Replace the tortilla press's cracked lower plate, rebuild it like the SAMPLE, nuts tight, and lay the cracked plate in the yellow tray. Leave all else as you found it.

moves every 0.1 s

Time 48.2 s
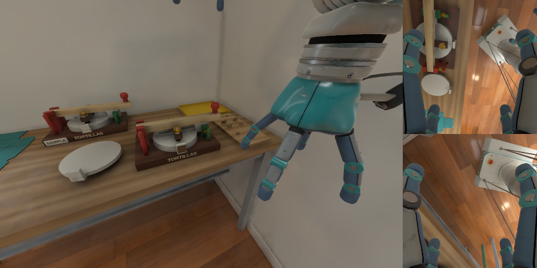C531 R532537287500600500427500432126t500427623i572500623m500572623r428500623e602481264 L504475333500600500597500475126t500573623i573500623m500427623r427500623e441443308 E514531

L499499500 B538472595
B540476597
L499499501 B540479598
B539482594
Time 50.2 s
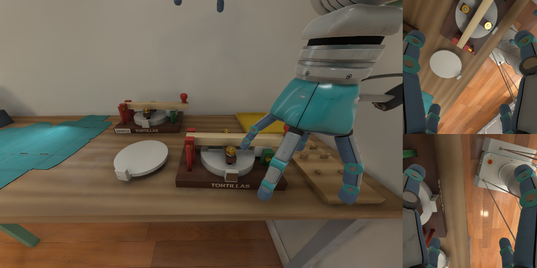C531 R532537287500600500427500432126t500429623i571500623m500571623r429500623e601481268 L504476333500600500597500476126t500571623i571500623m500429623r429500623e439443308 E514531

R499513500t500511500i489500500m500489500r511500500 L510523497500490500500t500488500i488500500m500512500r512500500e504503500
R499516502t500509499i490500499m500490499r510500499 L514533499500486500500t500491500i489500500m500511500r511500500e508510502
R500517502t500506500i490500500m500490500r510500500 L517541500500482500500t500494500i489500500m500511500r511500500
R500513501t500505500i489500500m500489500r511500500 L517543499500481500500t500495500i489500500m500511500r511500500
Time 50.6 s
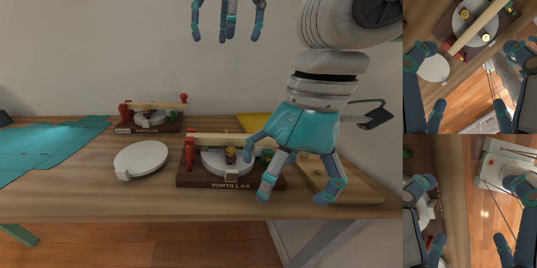C531 R531545288500600500427500432099t500443623i555500623m500555623r445500623e601485267 L511493333500600499600500501098t500557624i555500624m500445624r445500624e443447309 E514531

R499508500t500505500i490500500m500490500r510500500 L517542498501482500500t500495500i490500500m500510500r510500500
R499503500t500506500i496500500m500496500r504500500 L517542498501482499500t500494500i496500500m500504500r504500500
R500500499t500508500i496500500m500496500r504500500 L518542499500482499500t500493500i497500500m500503500r503500500
Rt500503500i490500499m500490499r510500499 L518542499500481500500t500497500i490500499m500510499r510500499
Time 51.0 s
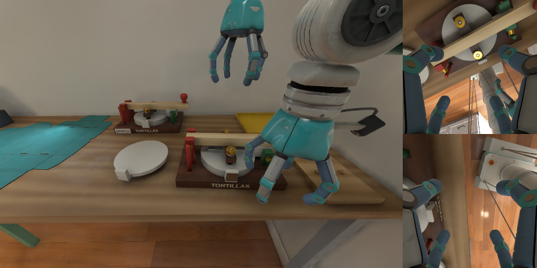C531 R531547288500600500427500432084t500450623i548500623m500548623r452500623e600487267 L519512333500600500596500528084t500550624i548500623m500452623r452500623e450457310 E514531

Rt500497500i499500500m500499500r501500500 L518543499500481500500t500503500i500500499m500500499r500500499
Rt500502500i501500500m500501500r499500500 L517542498500482500500t500498500i501500500m500499500r499500500
Ri503500500m500503500r497500500 L517542498501482500500i503500500m500497500r497500500
L517541499501482500500
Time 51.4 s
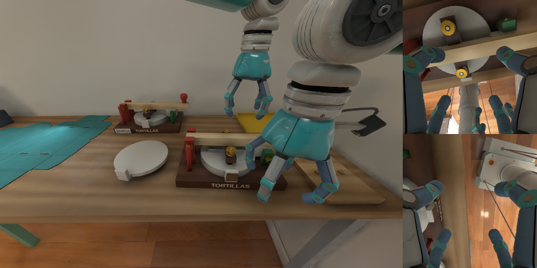C531 R531547288500600500427500432082t500451623i546500623m500546623r454500623e600487267 L526530333500600500586500552082t500549624i546500623m500454623r454500623e459468307 E514531

Rt500502500 L516537499500484499500t500498500
L512528499500488499500
L508518499501492500500
L503508499501496500500
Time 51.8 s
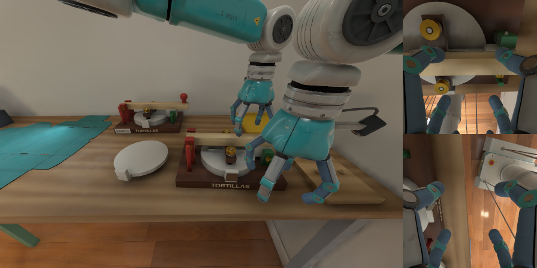C531 R531547288500600500427500432080t500453623i546500623m500546623r454500623e600487267 L532544333500600500574500568080t500547624i546500623m500454623r454500623e467476303 E514531

hold
hold
hold
hold
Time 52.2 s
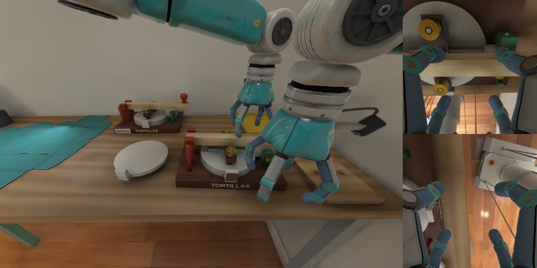C531 R531547288500600500427500432080t500453623i546500623m500546623r454500623e600487267 L532544333500600500573500568080t500547624i546500623m500454623r454500623e467477303 E514531

hold
L500497499
L500496498
hold
